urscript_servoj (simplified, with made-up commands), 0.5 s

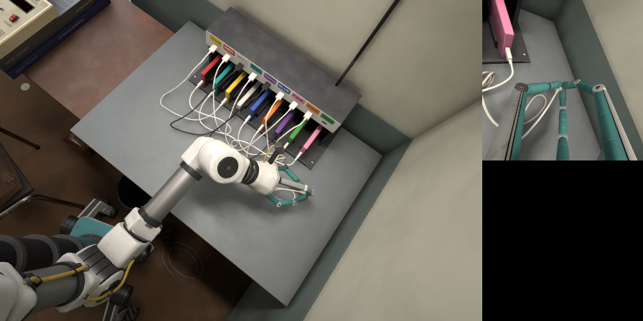R joints 1 3 22 100 -44 -71 129, 415 -636 70, 18 -80 -58, -87 -40 28, 2, tips 0 -9 199, 3 2 197, -8 5 199. Torso joints 465. Base. Camera 180 -464 841, 32 3 -95, 33 -94 8
servoj([0.0236, 0.0472, 0.3815, 1.7428, -0.7634, -1.2349, 2.2558])
rq_move(252)
set_thumb([0.000, -0.009, 0.199])
set_index([0.003, 0.002, 0.197])
set_middle([-0.008, 0.005, 0.199])
set_torso([0.465])
set_base([0.000, 0.000, 0.0000])

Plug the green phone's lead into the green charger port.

servoj([0.0618, 0.0477, 0.3475, 1.5452, -0.9324, -1.2403, 2.3768])
rq_move(255)
set_thumb([0.000, -0.002, 0.197])
set_index([0.000, 0.000, 0.196])
set_middle([0.000, -0.003, 0.195])
set_base([0.000, 0.000, -0.0001])
